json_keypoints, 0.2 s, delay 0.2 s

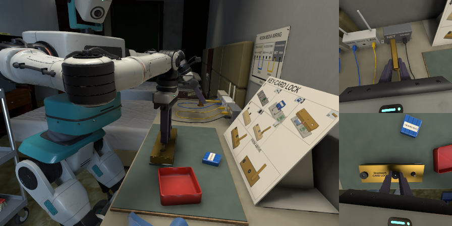R 389 -19 58, 0 0 -100, 10 -99 0, 24. L 435 401 104, 55 14 -82, 26 -97 0, 21. Base. Camera 609 -606 344, -32 90 -30, 94 35 4
{"right": {"points": [389.0, -18.9, 177.7, 386.8, 3.1, 57.7, 391.4, -40.7, 57.7]}, "left": {"points": [368.8, 384.0, 202.5, 440.1, 381.4, 103.8, 429.4, 421.4, 103.7]}, "base": [0.0, 0.0, 0.000]}

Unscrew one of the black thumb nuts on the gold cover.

{"right": {"points": [388.7, -19.7, 178.3, 374.5, -10.2, 58.3, 402.9, -29.1, 58.3]}, "left": {"points": [368.5, 383.9, 202.9, 438.7, 386.1, 104.3, 430.6, 416.5, 104.3]}, "base": [-0.1, 0.0, 0.000]}
